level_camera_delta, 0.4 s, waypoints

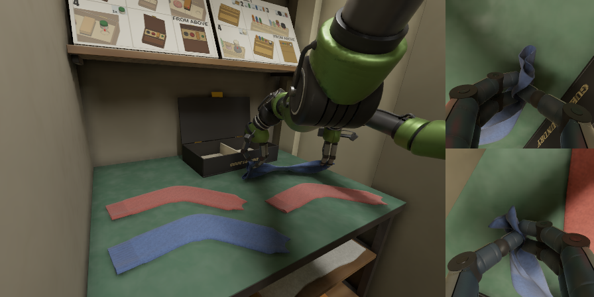R 411 289 756, 1 100 3, -28 3 -96, 0, tips 0 -5 141, 12 7 144, -12 6 144. L 123 289 709, -2 100 2, -80 -3 60, 0, tips 0 5 141, 12 -7 144, -12 -6 144. Base. Camera 355, 1 31 95, 100 -4 0

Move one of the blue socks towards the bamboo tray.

R488429512500500500500t500518490i500484493m500485493 L489429512500499500500t500483491i500515492m500515493 B500500500
